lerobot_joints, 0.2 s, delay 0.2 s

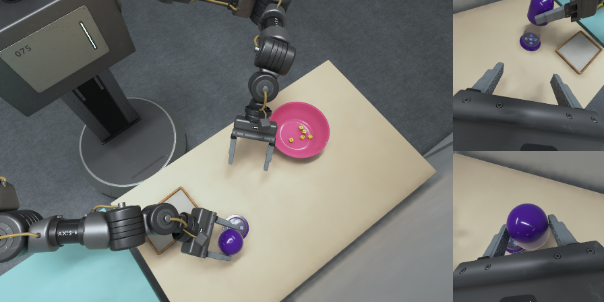R joints 78 11 -82 74 -37 -28 -86, 724 57 84, 63 49 -60, 61 -79 0, 70. L joints 57 53 -48 110 -58 -11 -98, 593 228 108, 51 -59 -63, -76 -65 0, 86. Torso joints 645. Base. Camera 764 10 957, -26 21 -94, 62 79 1
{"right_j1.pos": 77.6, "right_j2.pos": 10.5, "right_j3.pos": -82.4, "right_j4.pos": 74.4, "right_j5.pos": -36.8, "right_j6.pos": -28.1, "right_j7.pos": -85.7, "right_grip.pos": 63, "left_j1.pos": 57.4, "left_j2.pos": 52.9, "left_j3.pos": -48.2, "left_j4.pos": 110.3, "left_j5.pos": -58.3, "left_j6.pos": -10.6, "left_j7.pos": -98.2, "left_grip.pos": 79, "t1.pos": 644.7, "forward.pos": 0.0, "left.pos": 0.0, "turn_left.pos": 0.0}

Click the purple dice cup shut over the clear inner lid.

{"right_j1.pos": 76.3, "right_j2.pos": 6.6, "right_j3.pos": -83.2, "right_j4.pos": 75.8, "right_j5.pos": -36.5, "right_j6.pos": -33.1, "right_j7.pos": -83.5, "right_grip.pos": 55, "left_j1.pos": 57.4, "left_j2.pos": 52.9, "left_j3.pos": -48.2, "left_j4.pos": 110.3, "left_j5.pos": -58.4, "left_j6.pos": -10.7, "left_j7.pos": -98.2, "left_grip.pos": 79, "t1.pos": 644.7, "forward.pos": 0.1, "left.pos": 0.0, "turn_left.pos": 0.0}
